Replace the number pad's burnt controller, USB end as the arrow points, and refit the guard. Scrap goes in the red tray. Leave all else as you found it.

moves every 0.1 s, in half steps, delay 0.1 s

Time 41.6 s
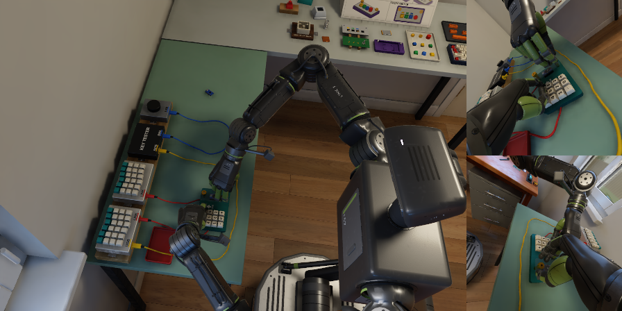C557 R508773392497600496443495418022t515528624i523565625m506565625r490541566l478539560e572698463 L487785368500600510496510401000t533422594i529390621m506460564r490462559l478462555e529758284

R506498495500548497500e513514509 Li498511503
R504500498500548497500e513530512
R501500498501552498500
R500500497503560500500
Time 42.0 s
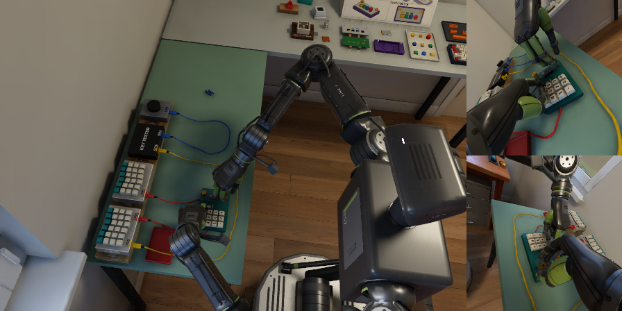C557 R509773391496600496420495440022t515528624i523565625m506565625r490541566l478539560e574701464 L487785368500600509495509401000t533422594i529390621m506460564r490462559l478462555e529757284

R498500496503568500500
R498498496503574500500
R497500498503590500500
R497500498503606500500e405514440
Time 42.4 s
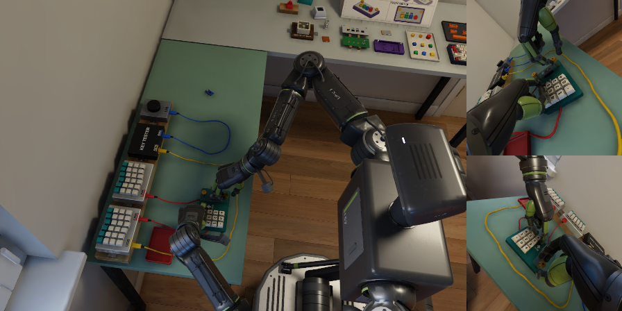C557 R509773391495600500401495489022t515528624i523565625m506565625r490541566l478539560e570706462 L487785368500600510495510401000t533422594i529390621m506460564r490462559l478462555e529757284

R497500498504616498500
R496498499504618498500e398518410
R498500499504618498500e409494403 Li499510503e499496502
R501506498505616496500e420456399
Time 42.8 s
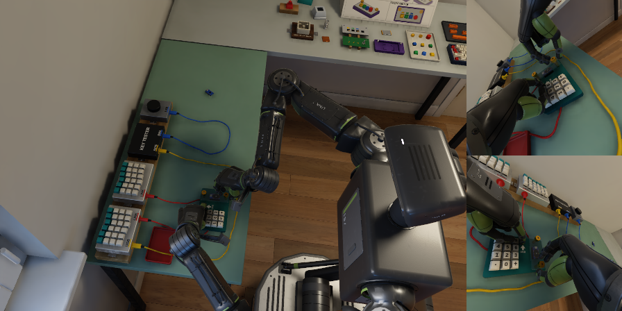C557 R508773391495600502427495568022t515528624i523565625m506565625r490541566l478539560e549710448 L487785368500600510495510401000t533422594i529390621m506460564r490462559l478462555e529757284

R500506500505618496500e437434403 Li498510503
R499502502504614498500e456440414
R499500502503574500500e477466449
R500498500500528500500
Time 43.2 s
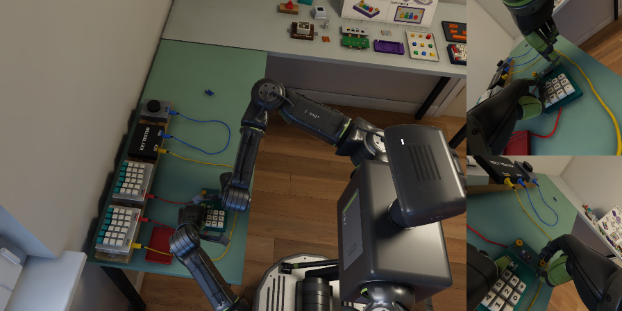C557 R508774391499600505499495600022t515528624i523565625m506565625r490541566l478539560e536700428 L487785367500600509495509401000t533422594i529389621m506460564r490462559l478462555e529757284

Li498512504
Rt500501500
Rt500505500i500496500m500496500
hold
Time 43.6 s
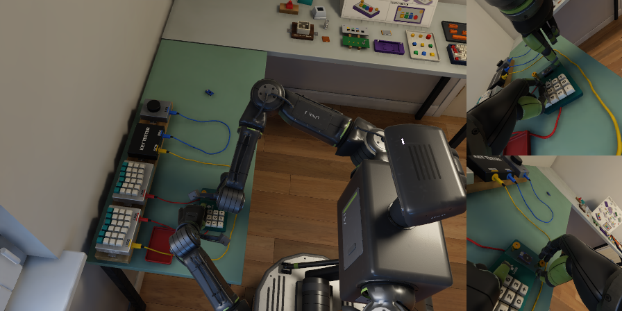C557 R508774391499600505504495600022t515528624i523565625m506565625r490541566l478539560e535699426 L487785368500600509495509401000t533422594i529390621m506460564r490462559l478462555e529757284

Rt500501500i500496500m500495500
Rt500503499i501500500m501500500 Li498512504
Rt501508498i500498499m500499499r500500499l501500499
Rt501515496i499495498m500496498r500500497l501500497
Rt502519494i499493498m499494497 Li498513504
